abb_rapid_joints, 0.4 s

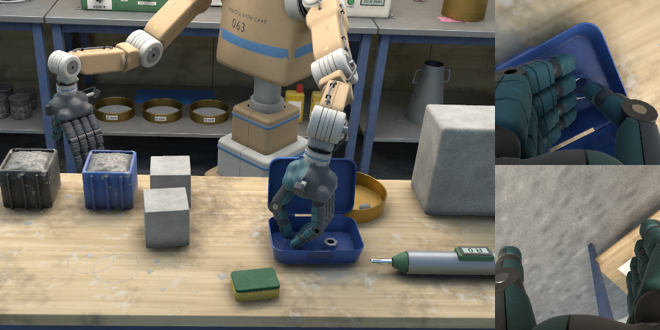R joints 50 13 55 14 -101 -83, 662 -242 736, 0 0 -100, 0 100 0, 156, tips 0 -96 181, 43 93 184, 14 93 184, -14 93 184, -43 93 184. L joints 55 52 28 43 -86 81, 639 644 842, 20 -5 -98, 34 -93 11, 10, tips 0 22 180, 43 -13 183, 14 -13 183, -14 -13 183, -43 -13 183. Torso joints 437. Camera 1647 1369 1699, -66 -58 -49, -68 73 5
T_ROB_R: MoveAbsJ [50.2,12.9,54.8,14.5,-101.0,-83.1], vmax, fine, tool0;
T_ROB_R: g_MoveTo 156.4;
T_ROB_R: Set_thumb [0.0,-95.8,180.6];
T_ROB_R: Set_index [42.7,92.9,183.7];
T_ROB_R: Set_middle [14.2,92.9,183.7];
T_ROB_R: Set_ring [-14.2,92.9,183.7];
T_ROB_R: Set_little [-42.7,92.9,183.7];
T_ROB_L: MoveAbsJ [55.5,52.4,27.7,43.3,-85.8,80.8], vmax, fine, tool0;
T_ROB_L: g_MoveTo 9.7;
T_ROB_L: Set_thumb [0.0,22.4,180.0];
T_ROB_L: Set_index [42.7,-13.2,182.9];
T_ROB_L: Set_middle [14.2,-13.2,182.9];
T_ROB_L: Set_ring [-14.2,-13.2,182.9];
T_ROB_L: Set_little [-42.7,-13.1,182.9];
Set_torso [436.7];

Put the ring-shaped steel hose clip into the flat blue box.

T_ROB_L: MoveAbsJ [55.5,52.3,27.6,43.3,-85.6,80.7], vmax, fine, tool0;
T_ROB_L: g_MoveTo 13.6;
T_ROB_L: Set_thumb [0.0,24.6,180.0];
T_ROB_L: Set_index [42.7,-14.7,182.9];
T_ROB_L: Set_middle [14.2,-14.7,182.9];
T_ROB_L: Set_ring [-14.2,-14.8,182.9];
T_ROB_L: Set_little [-42.7,-14.7,182.9];
